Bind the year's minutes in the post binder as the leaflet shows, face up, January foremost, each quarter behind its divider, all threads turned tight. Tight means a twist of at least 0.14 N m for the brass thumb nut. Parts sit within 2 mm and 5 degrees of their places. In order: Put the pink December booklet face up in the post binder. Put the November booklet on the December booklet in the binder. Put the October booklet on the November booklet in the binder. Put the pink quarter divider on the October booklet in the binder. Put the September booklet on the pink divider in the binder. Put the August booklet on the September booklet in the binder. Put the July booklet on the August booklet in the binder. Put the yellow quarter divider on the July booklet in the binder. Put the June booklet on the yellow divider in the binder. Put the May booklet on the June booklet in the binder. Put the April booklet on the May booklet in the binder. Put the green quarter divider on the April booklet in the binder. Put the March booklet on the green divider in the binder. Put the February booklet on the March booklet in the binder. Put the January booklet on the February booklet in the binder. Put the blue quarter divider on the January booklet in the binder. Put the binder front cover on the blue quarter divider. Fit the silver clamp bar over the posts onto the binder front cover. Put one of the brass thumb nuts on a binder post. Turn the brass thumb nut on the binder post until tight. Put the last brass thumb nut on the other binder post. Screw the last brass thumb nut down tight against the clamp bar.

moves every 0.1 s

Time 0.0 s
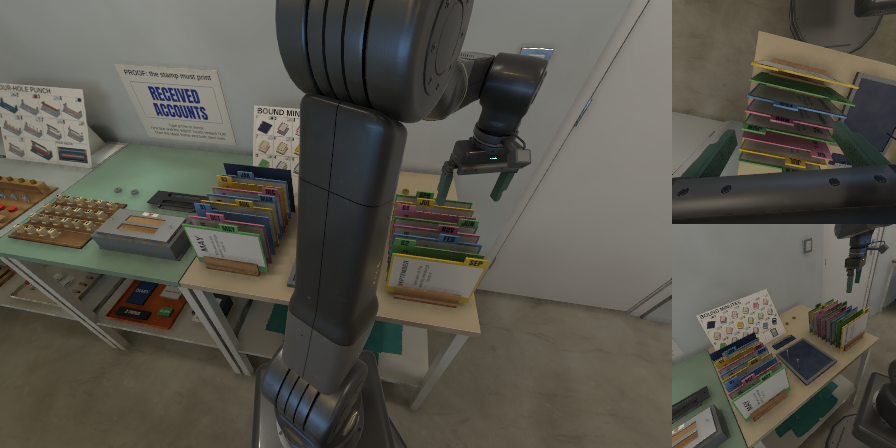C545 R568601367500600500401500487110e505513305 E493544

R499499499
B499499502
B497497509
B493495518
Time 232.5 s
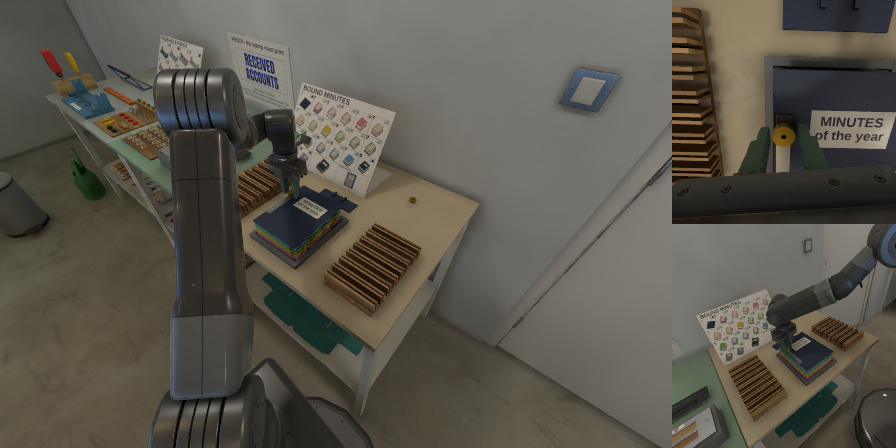C546 R463651430500600500588500453031e453546350 E456545

R500499499500478500500
hold
R500499499500498500500
hold
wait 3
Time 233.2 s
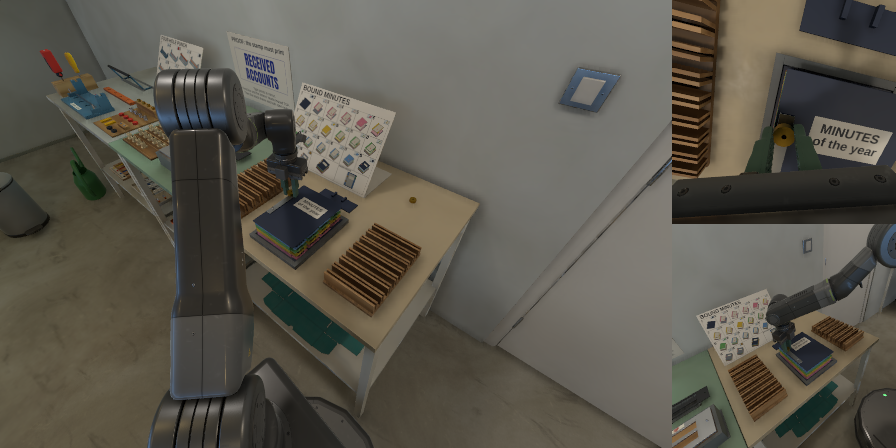C546 R463651430500600500593500464022e453547350 E456545

R500499499500516500500
R500499499500533500500
R500499499500547500500
R500499499500555500500
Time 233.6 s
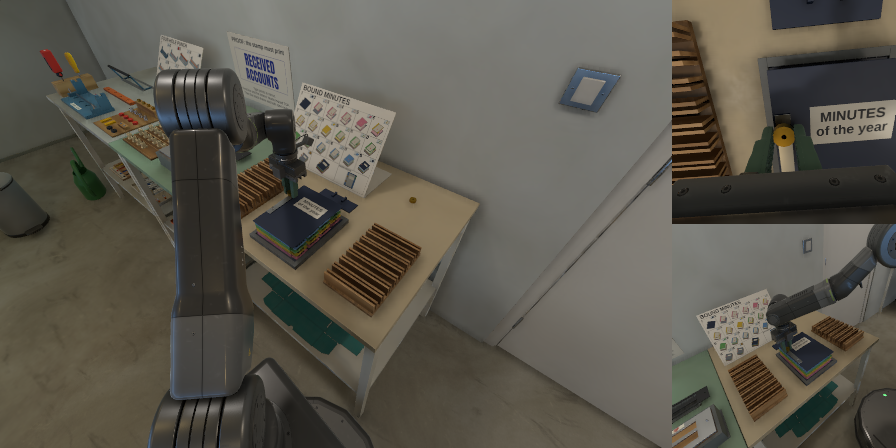C546 R463651430500600500570500429022e453547350 E456545

R500499499500558500500
R500499499500559500500
R500499499500560500500
R500499499500560500500
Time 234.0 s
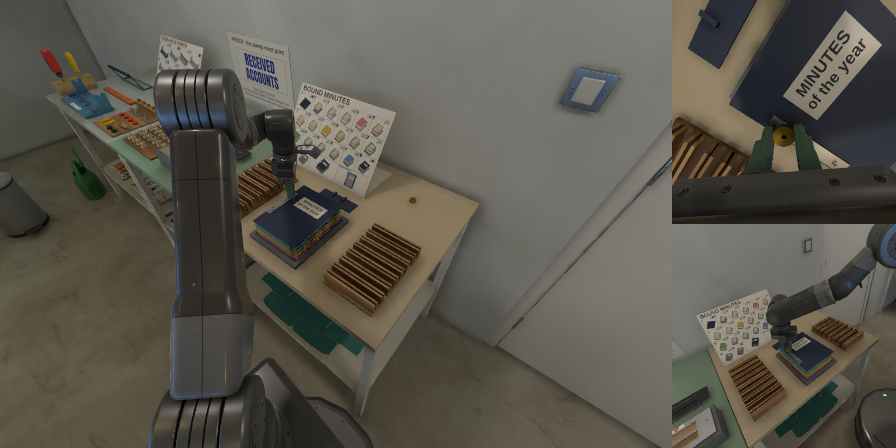C546 R463651430500600500492500400022e453547350 E456545

R500499498500559500500
R500499498501559500500
R500499498500559500500
R500499498500559501500
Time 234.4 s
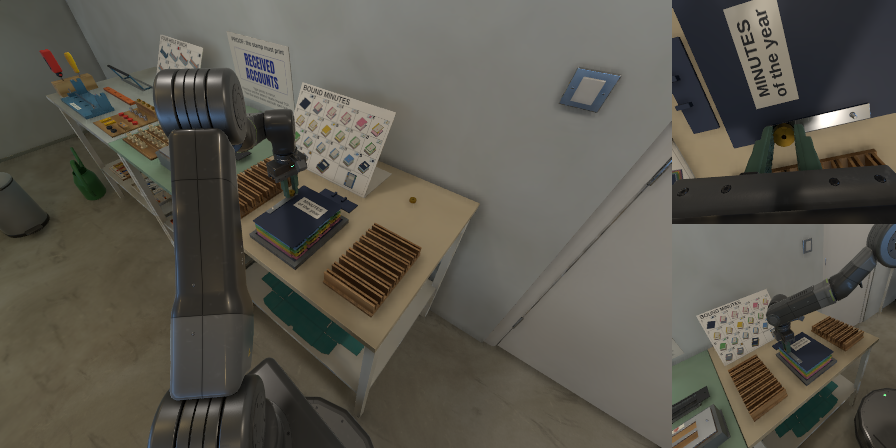C546 R463651430500600500418500442022e453547350 E456545

R500499498500560500500
R500499498500560500500
R500499498500559501500
R500499498500559501500
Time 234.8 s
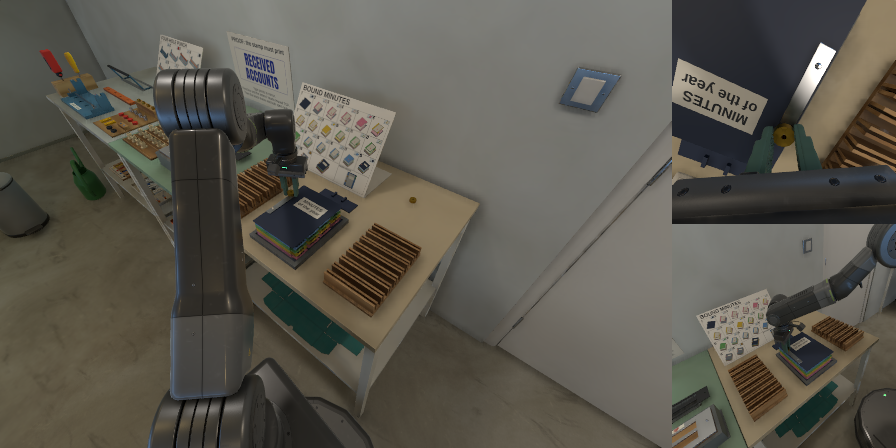C546 R463651430500600500403500525022e453547350 E456545

R500499498500559500500
R500499498500559501500
R499499498500560501500
R499499498500560500500
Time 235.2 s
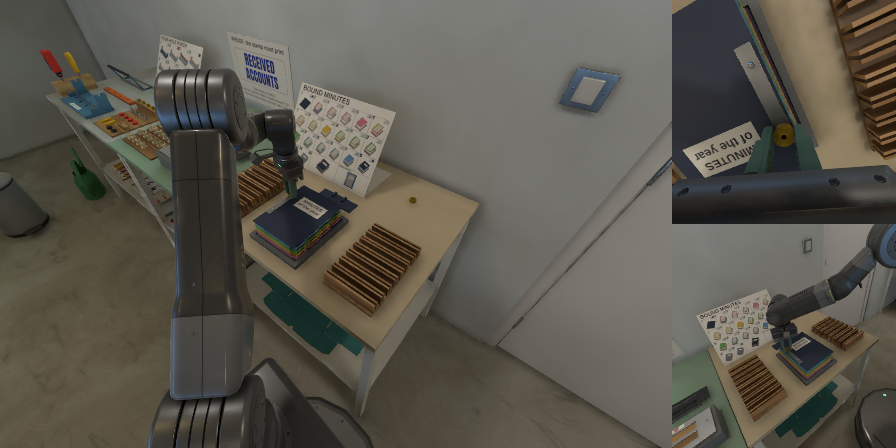C546 R463651430500600500457500590022e453547350 E456545

R499499498501559500500
R499499498501559500500
R499499499500560501500
R499499499500560501500
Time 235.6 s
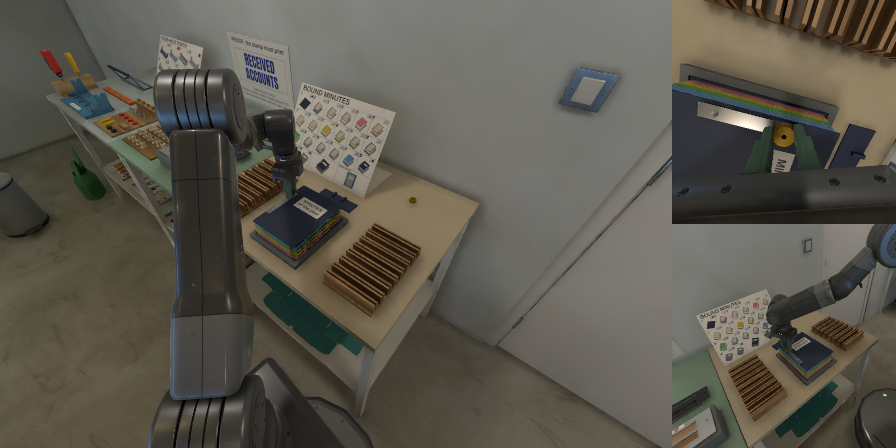C546 R463651430500600500532500595022e453547350 E456545

R499499499501559500500
R499499499501556500510
R500499499500540500509
R500499499500522500500
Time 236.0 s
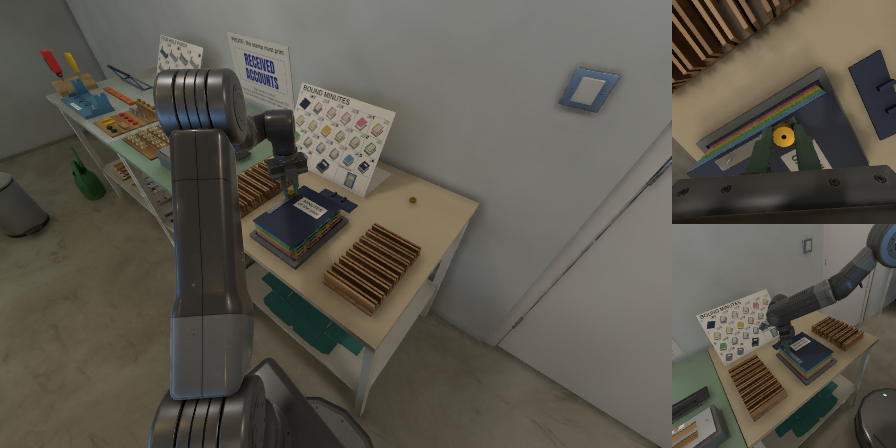C546 R463651430500600500593500537022e453547350 E456545

R500499499501509500500
hold
hold
hold
hold
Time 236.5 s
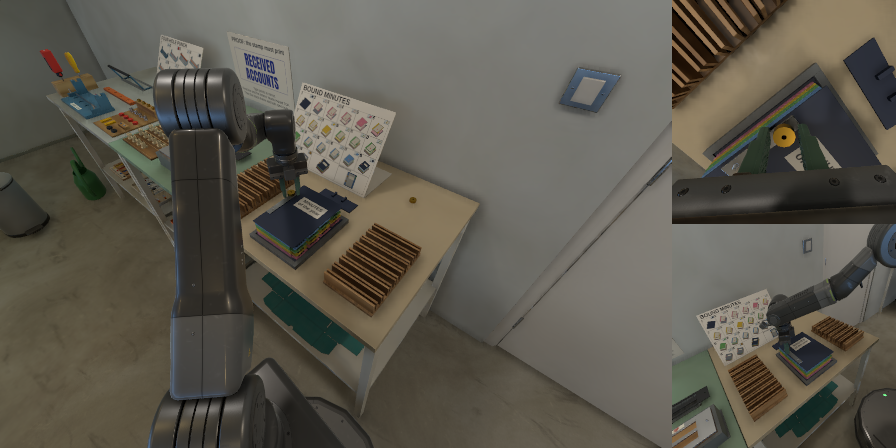C546 R463652430500600501596500529031e453547350 E456545

R500498499500484500500
R500498499500467500500
R500499499500454500500
R500499499500446500500
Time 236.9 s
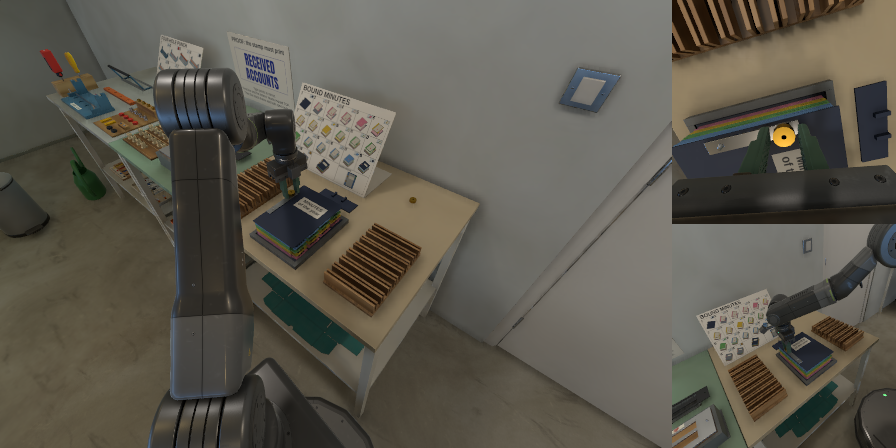C546 R463651430500600501569500573031e453547350 E456545

R500499499500442500500
R500499498500442500500
R500499498500442500500
R500499499500441500500
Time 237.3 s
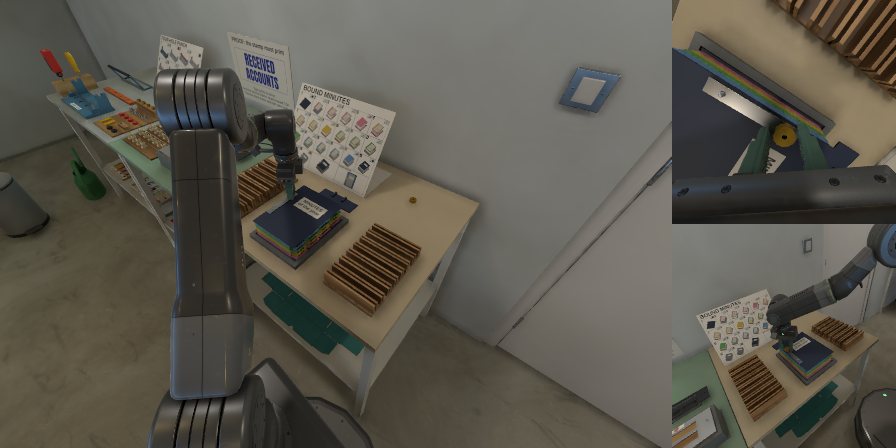C546 R463651430500600500490500599031e453547350 E456545

R500499499500441499500
R500499499500442499500
R499499499500442500500
R500499499500441500500
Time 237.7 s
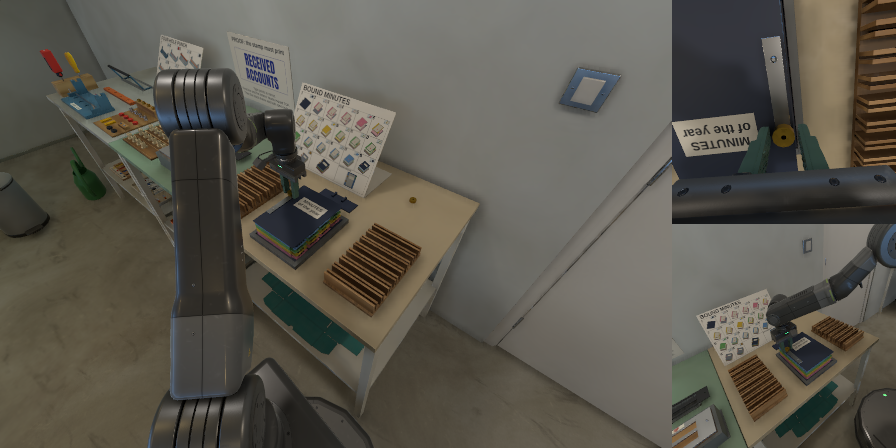C546 R463651430500600500418500557031e453547350 E456545

R500499498500441500500
R500499498500442500500
R500499499500442500500
R500499499500442500500
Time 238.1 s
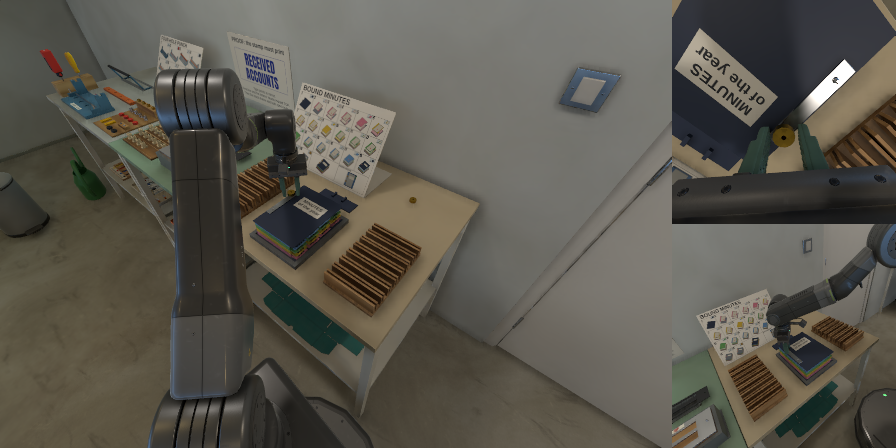C546 R463651430500600500403500475031e453547350 E456545

R500499499500442499500
R500499499500441499500
R500499499500441500500
R500499499500442500500
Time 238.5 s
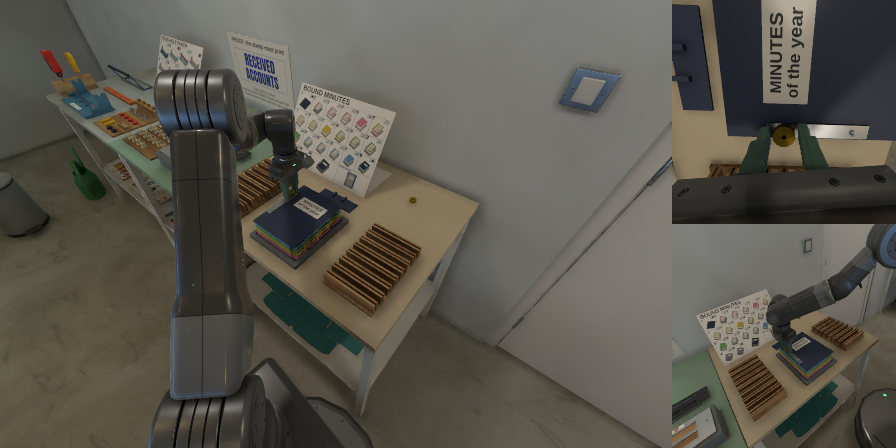C546 R463651430500600500456500410031e453547350 E456545

R500499498500442500500
R500499498500441500500
R500498499501441500500
R500498499501442500500
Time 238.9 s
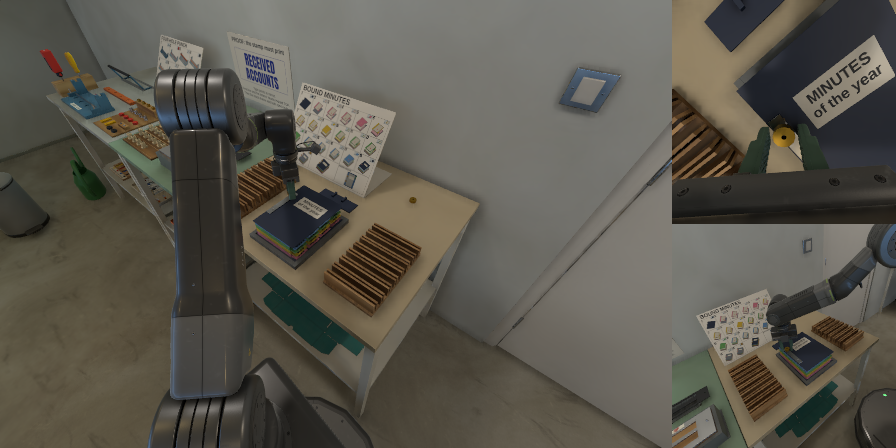C546 R463651430500600501539501408031e453547350 E456545

R500499499500442500500
R500499499500445500469
R500499499500460500500
R500499498501478500500
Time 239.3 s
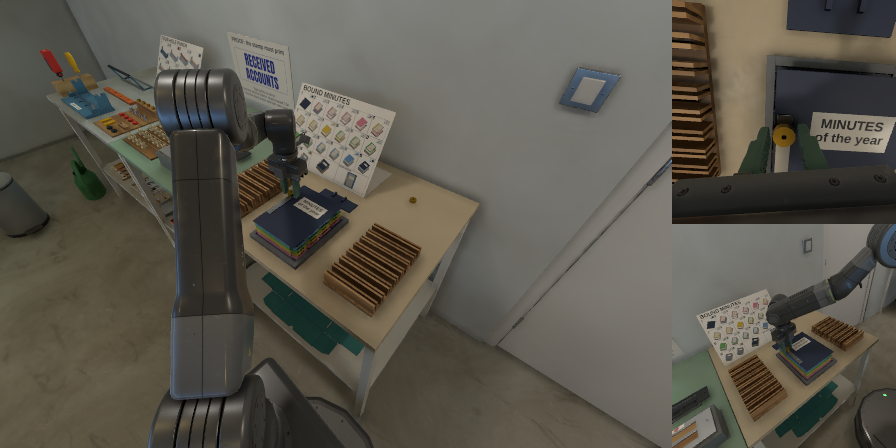C546 R463651430500600500588500453024e453547350 E456545

hold
R500499498500498500500
hold
hold
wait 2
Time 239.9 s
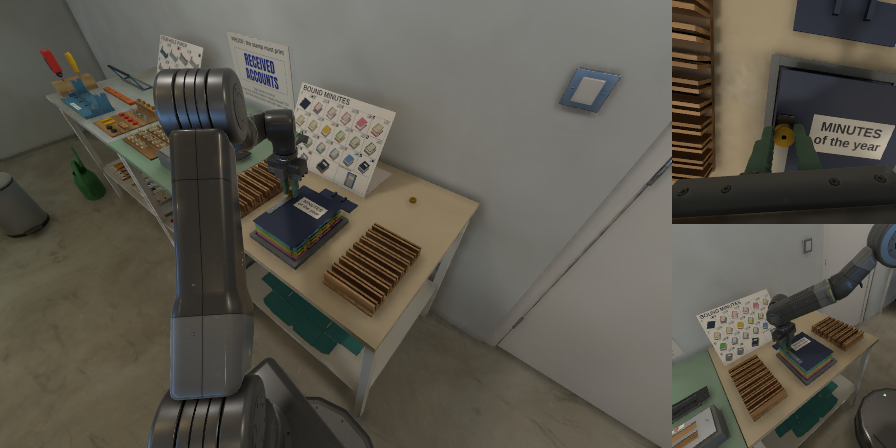C546 R463651430500600501590501457022e453546349 E456545

R500499499500516500500
R500499499500533500500
R500499499500546500500
R500499498500554500500
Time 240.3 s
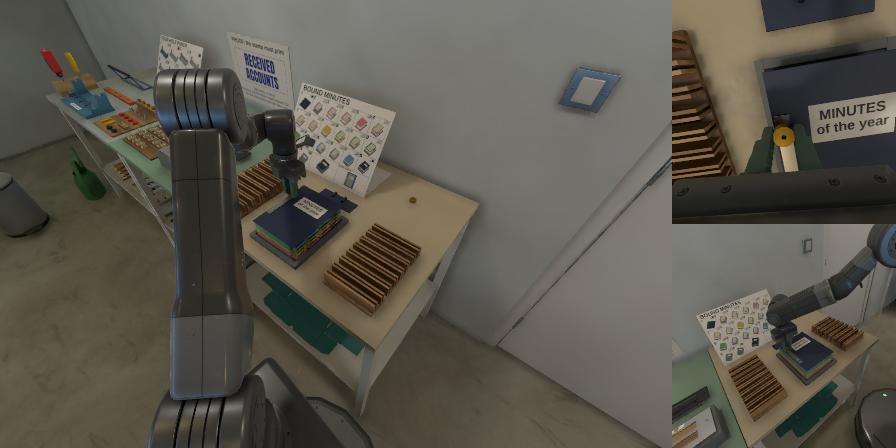C546 R463651430500600501572500431022e453547350 E456545

R500499498500558500500
R500499498500559500500
R500499499500558501500
R500499499500558501500
